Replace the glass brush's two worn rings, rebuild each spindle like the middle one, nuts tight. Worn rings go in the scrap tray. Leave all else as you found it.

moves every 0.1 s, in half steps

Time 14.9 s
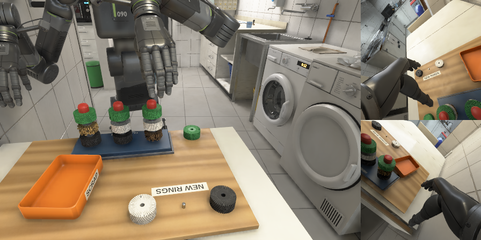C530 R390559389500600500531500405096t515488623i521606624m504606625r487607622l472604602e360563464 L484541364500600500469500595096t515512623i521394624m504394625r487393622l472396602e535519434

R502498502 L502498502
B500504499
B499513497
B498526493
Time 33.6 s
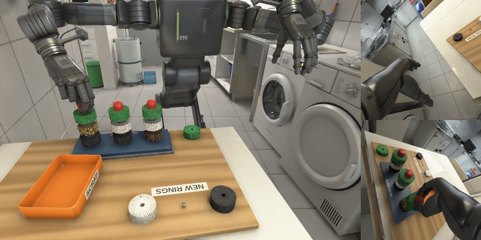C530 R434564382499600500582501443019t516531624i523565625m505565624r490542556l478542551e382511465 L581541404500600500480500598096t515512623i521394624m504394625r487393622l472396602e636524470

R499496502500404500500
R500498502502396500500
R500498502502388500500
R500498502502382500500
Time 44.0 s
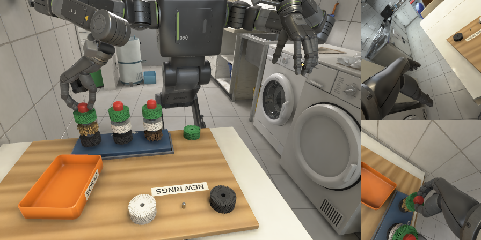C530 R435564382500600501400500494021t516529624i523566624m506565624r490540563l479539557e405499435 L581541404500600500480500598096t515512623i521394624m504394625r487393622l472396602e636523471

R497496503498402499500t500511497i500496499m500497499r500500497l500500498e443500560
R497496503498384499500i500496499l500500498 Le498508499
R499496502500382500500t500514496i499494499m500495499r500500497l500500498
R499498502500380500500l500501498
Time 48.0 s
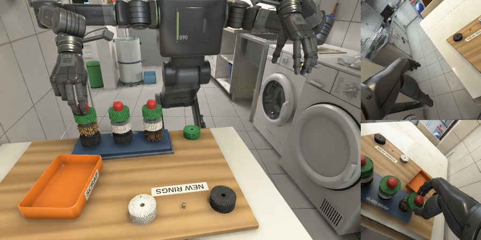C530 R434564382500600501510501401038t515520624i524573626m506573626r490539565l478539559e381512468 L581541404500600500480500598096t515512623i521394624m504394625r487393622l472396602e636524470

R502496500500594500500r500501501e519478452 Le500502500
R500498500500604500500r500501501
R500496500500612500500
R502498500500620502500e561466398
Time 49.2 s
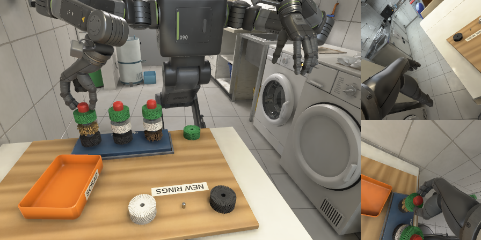C530 R434564382500600500402500520038t515520624i524573626m506573626r490540566l478539559e407500432 L581541404500600500480500598096t515512623i521394624m504394625r487393622l472396602e636524470

hold
Rt500502501i500496500m500497500
R502496501500496500500t500508501i500490500m500491500
R500496502500492500500t500512500i500488500m500488500
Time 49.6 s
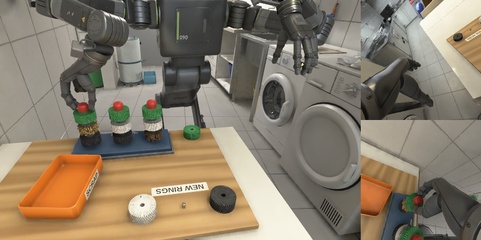C530 R434564382500600500402500519028t515525625i524567626m506568626r490540566l478539559e407500432 L581541404500600500480500598096t515512623i521394624m504394625r487393622l472396602e636524470

R500496502500488500500t500507500i500493500m500494500
R500498502500486500500t500502499m500497499e495494505
R500498502500476500500t501508498i499495498r500500499
R500498502500462500500t501514496i499493497m500495497r500500497l501500498
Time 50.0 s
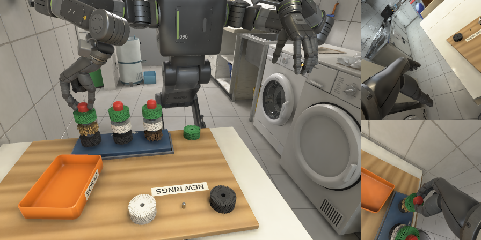C530 R434564382500600500400500508022t515527625i524564626m506564626r490540566l478539559e406499434 L581541404500600500480500598096t515512623i521394624m504394625r487393622l472396602e636524470

R500498502500430500500t501518495i499491497m500493497
R500498502500400500500t501517495r500500497l501501497e446500557
R499496502498386500500i498491497r500500497
R500496502498384500500r500500497l501500498
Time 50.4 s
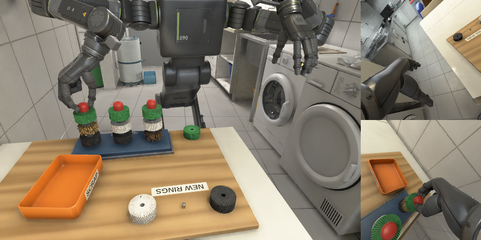C530 R434564382500600500422500438020t515529624i524564626m506564625r490540562l479540556e395500445 L581541404500600500480500598096t515512623i521394624m504394625r487393622l472396602e636525470

R500498502500384500500r500500497l500500498
R500498502500384500500
R500496502500392498500r500501497l500500498
R500496502500402498500
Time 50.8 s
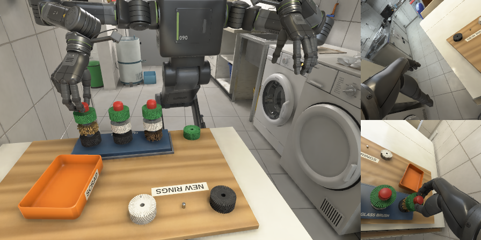C530 R434564382500600501491501400020t515529624i524564625m506564625r490541559l479540553e384509463 L581541404500600500480500598096t515512623i521394624m504394625r487393622l472396602e636525470

R500498502500410498500i499490497r500501498l500501498
R500498502500416498500
R500496502500418498500r499501499
R500496502498420500500
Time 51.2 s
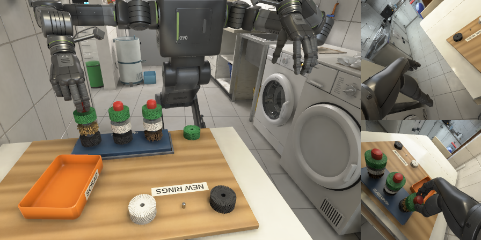C530 R434564382500600501550500413020t515529624i525564625m506564625r490542557l478541552e381512469 L581541404500600500480500598096t515512623i521394624m504394625r487393622l472396602e636525470

R500498502498418500500r500501499l500501499e506488482
R500498502500418500500
R500496502500414500500
R501498504500404500500
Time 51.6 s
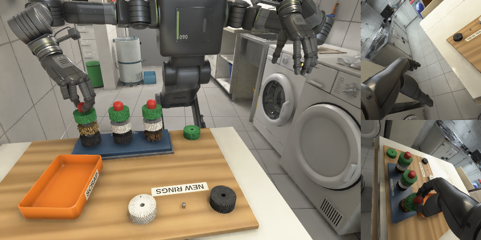C530 R434564382500600500590500457020t515529624i525564625m506564625r490542556l478542551e384509463 L581541404500600500480500598096t515512623i521394624m504394625r487393622l472396602e636524470

R501498504500396500500
R501498504500388500500
R501498504500382500500
R501496504500380500500
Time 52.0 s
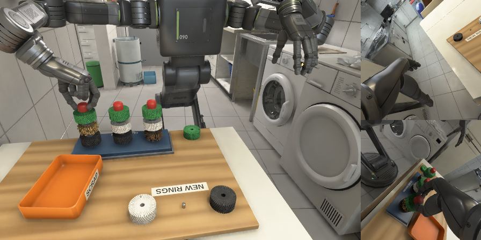C530 R434564382500600500593500537020t515529624i525564625m506564625r490542556l478542551e394508445 L581541404500600500480500598096t515512623i521394624m504394625r487393622l472396602e636524470

R501496504500400500500e564496426
R501496504500444500500
hold
hold
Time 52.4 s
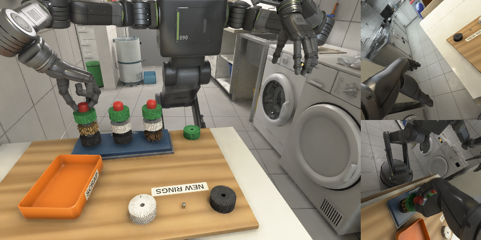C530 R434564382501600500574499567020t515529624i525563625m506564625r490542556l478542551e402507436 L581541404500600500480500598096t515512623i521394624m504394625r487393622l472396602e636524470

hold
R501498504500506502500t501509498i499494499m500496499
R500498502500520502500t500502500i500499500m500499500
R500498502499558502500t500499500i500501500m500501500
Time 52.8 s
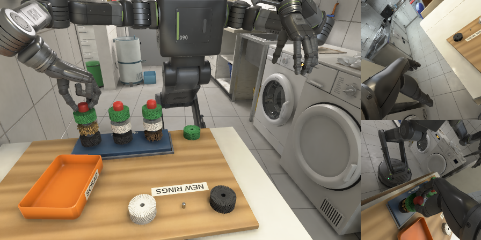C530 R434564382500600500581500559022t513528625i525564626m506565625r490542556l478542551e401507437 L581541404500600500480500598096t515512623i521394624m504394625r487393622l472396602e636524470

R500498502498598500500t501499500i500502500m500502500e438502571
R499496504500620500500t501498500i500502500m500502500
R499496502500622498500t501498500i500502500m500502500
R500496502498614499500t501493500i500508500m500507500r500499502l500499502
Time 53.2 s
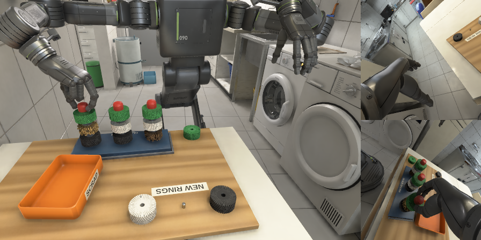C530 R434564382499600501598501480028t514525625i525567626m506568626r490542556l478542551e388509454 L581541404500600500480500598096t515512623i521394624m504394625r487393622l472396602e636525470

R502496501498604499500t501494500i499508500m500507499r500499504
R504496501498594499500l501498505
R504496501498586499500t500499500i499502500m500501500r500499506l500499504
R502496501500584500500l500500503
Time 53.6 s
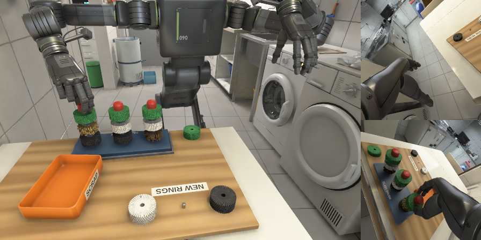C530 R434564382500600500564500423039t515520625i524574626m506574625r490540562l478540556e382512467 L581541404500600500480500598096t515512623i521394624m504394625r487393622l472396602e636525470

R502496501500582500500i500499500r500499505l500500503
R502498501500582500500l501499503
R502498501500582500500
R502498500500588500500e509486471
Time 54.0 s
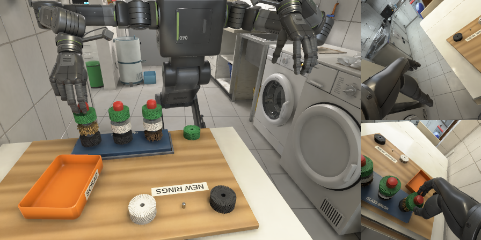C530 R434564382500600501510501401038t515520625i524573626m506574625r490540566l479539559e381512468 L581541404500600500480500598096t515512623i521394624m504394625r487393622l472396602e636525470

R502498500500594500500
R502496500498602500500e528470431
R500498502500612502500
R500496500500622502500e559464399
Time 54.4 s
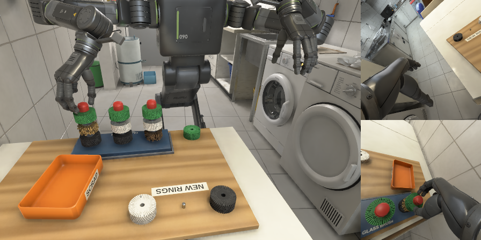C530 R434564382501600500438501421038t515520625i524573626m506574625r490540566l479539559e387507455 L581541404500600500480500598096t515512623i521394624m504394625r487393622l472396602e636524470

R500500500500624502500
R502498500500624502500e572478410
R503498503502624500500e573478422
R501496504502614500500e567474438
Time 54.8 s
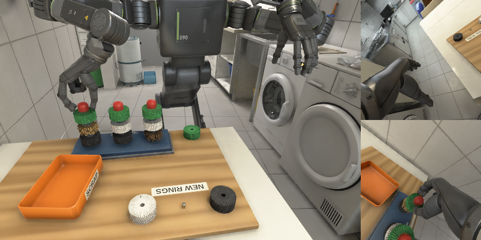C530 R434564382501600499400501498038t515520625i524573626m506574625r490540566l479539559e402502437 L581541404500600500480500598096t515512623i521394624m504394625r487393622l472396602e636525470

R501496504502574501500
R500496502502530501500
hold
hold
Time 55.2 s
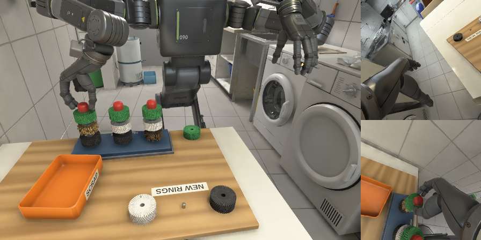C530 R434564382500600500402500521038t515520625i524573626m506574625r490540566l479539559e407500432 L581541404500600500480500598096t515512623i521394624m504394625r487393622l472396602e636524470

R500498502500494500500t500503500i500496500m500497500
R500498502500490500500t500509500i500490500m500491500
R500498502500488500500t500512500i500488500m500488500
R500498502498486500500t500507500i500493500m500494500
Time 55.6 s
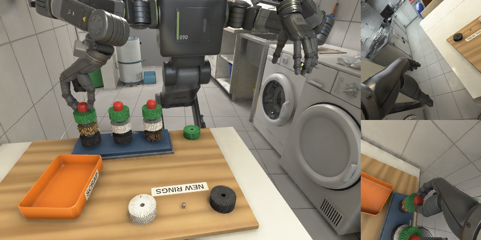C530 R434564382500600500401500514023t515527625i524564626m506565626r490540566l479539559e407500433 L581541404500600500480500598096t515512623i521394624m504394625r487393622l472396602e636524470

R500498502500476500500t500499499i500498499m500495499e490492511 Le500500498
R500498502500462498500t500507498i499495498m500498498
R499498502500430498500t501513496i498492497m500495497r500500497l500500498
R500496502500400500500t501518495i498490497m500494497e444502557
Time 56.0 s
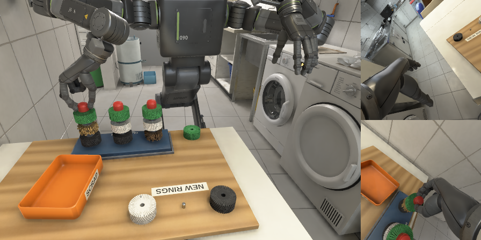C530 R434564382501600500403501475021t516528624i524563625m506563624r490540565l479539558e402500437 L581541404500600500480500598096t515512623i521394624m504394625r487393622l472396602e636524470

R501496504498386500500r500500497l501500497
R501496504498384500500r500500497
R501496504500382500500r500500497l501501498
R500496502500382500500t500515496r500500497l500500498
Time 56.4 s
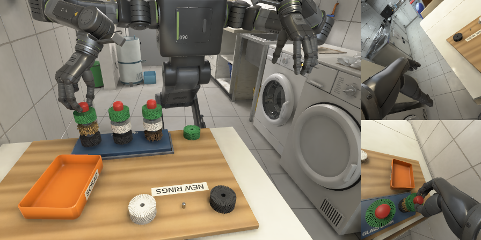C530 R434564382500600501454501411020t516529624i524563626m506564625r491540561l479540555e388505454 L581541404500600500480500598096t515512623i521394624m504394625r487393622l472396602e636524470

R500496502500394498500
R501496504498402499500r500500497l500500498
R500496502498410499500
R500496502500416498500
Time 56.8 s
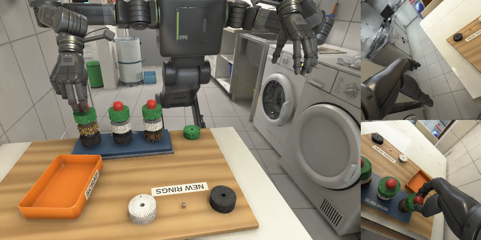C530 R434564382500600500522500403020t516529624i524563626m506564625r491540558l479540553e382511468 L581541404500600500480500598096t515512623i521394624m504394625r487393622l472396602e636524470

R500496502500418498500r499501499l500501498
R500498502500418498500
R500496502500420500500
R500496502500418500500t500515496r500501499l500501499
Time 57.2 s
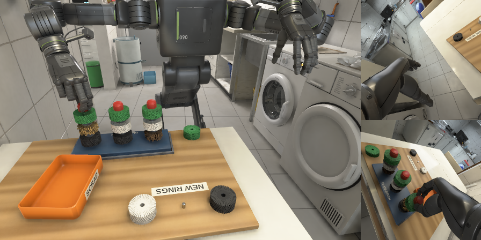C530 R434564382499600500573500431020t516529624i524564626m506564625r490540557l478541551e382511467 L581541404500600500480500598096t515512623i521394624m504394625r487393622l472396602e636524470

R499496502500414500500
R500496502502404500500
R500498502500396500500t499514496r500502499
R500498502500390500500
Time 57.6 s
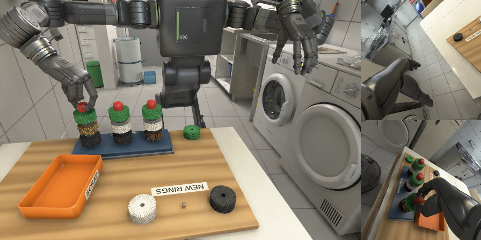C530 R434564382500600500600500494020t515529624i524564626m507564625r490542556l478541551e387509455 L581541404500600500480500598096t515512623i521394624m504394625r487393622l472396602e636524470

R500498502500384500500e564488403
R500498502500380500500
R500496502500398500500
R501496504500442502500
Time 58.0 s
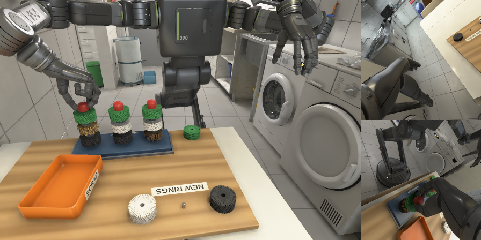C530 R434564382501600500576499565020t514529624i524563626m507564625r490543556l478541551e400508437 L581541404500600500480500598096t515512623i521394624m504394625r487393622l472396602e636524470

hold
hold
hold
R500496502500506500500t501509498i499495499m500496499
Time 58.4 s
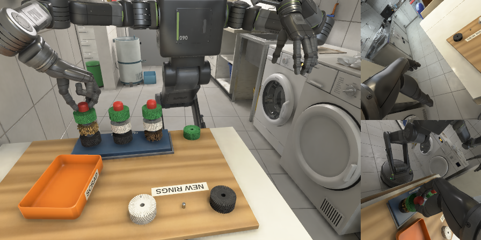C530 R434564382500600500574500567020t514529624i524563625m507564625r490543556l478541551e402508436 L581541404500600500480500598096t515512623i521394624m504394625r487393622l472396602e636524470

R502496501500518500500t500502500i500499500m500499500
R500498502498558500500t500499500i500501500m500501500e464496538
R500498502498598500500t500499500i500501500m500501500
R499498502500620500500t501498500i500502500m500502500
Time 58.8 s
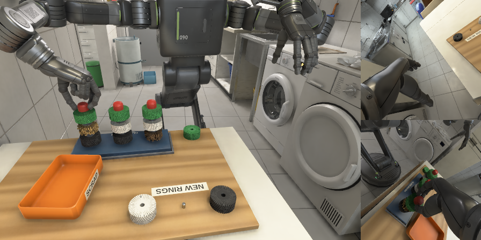C530 R434564382499600500597501523024t513527625i524565626m507567625r490543556l478541551e395507444 L581541404500600500480500598096t515512623i521394624m504394625r487393622l472396602e636524470

R500498502500622500500t501498500i500502500m500502500
R500496502500614498500t501493499i499509499m500507499r500499502l500499501
R502496501498602499500t501494500i499510499m500508499r500499504l500499503
R502496501498594499500i499506499m500505500r500497505l501498506
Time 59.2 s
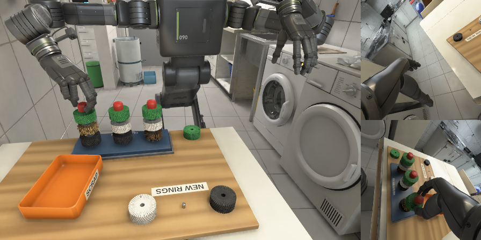C530 R434564382500600500585501447039t515521624i524574625m507574625r490542559l478540553e384511462 L581541404500600500480500598096t515512623i521394624m504394625r487393622l472396602e636524470

R504496501498588500500i500501500m500501500r500499506l500500504
R502496501500584500500l500500502
R502496501500582500500m500499500r500501503l500500502
R502498501500582500500t500501500r500500502
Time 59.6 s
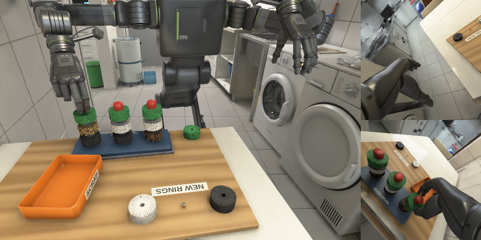C530 R434564382500600501539501408039t515520625i524574625m507574625r490541564l478540557e381512469 L581541404500600500480500598096t515512623i521394624m504394625r487393622l472396602e636524470

R502498501500582500500r500500502
R502498500500586500500l500500502e509488471
R502498500500594500500
R500496500498604500500e530472433 Le502498501
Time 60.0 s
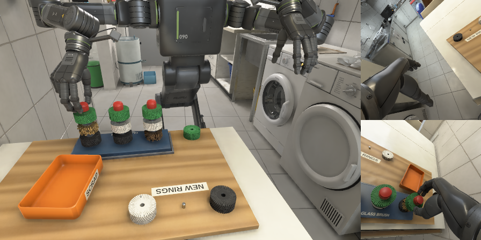C530 R434564382501600500476501403038t515520625i524574625m507574625r490541566l478540559e383510464 L581541404500600500480500598096t515512623i521394624m504394625r487393622l472396602e636524470

R500498502500612500500l501499501
R500496500500620502500
R502498500502624501500e569470398
R502498500502624501500
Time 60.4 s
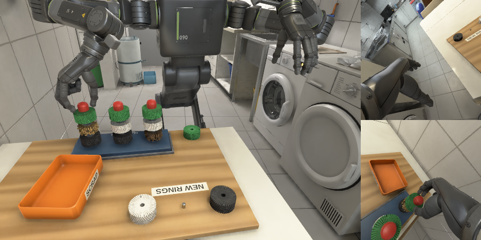C530 R434564382501600499410501456038t515520625i524574625m507574625r490541566l479539560e394505445 L581541404500600500480500598096t515512623i521394624m504394625r487393622l472396602e636524470

R500496502502624501500e575478419
R501498504502616501500e570468435
R501496504500576502500e546470462
hold
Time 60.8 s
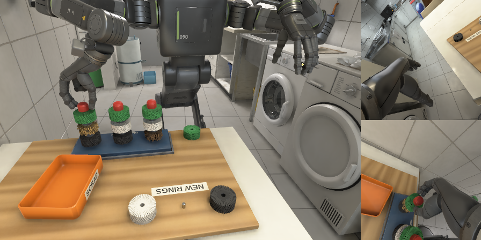C530 R434563382500600499402500520038t515520625i524574625m507574625r490541566l479539560e407499433 L581541404500600500480500598096t515512623i521394624m504394625r487393622l472396602e636523471

hold
hold
hold
hold
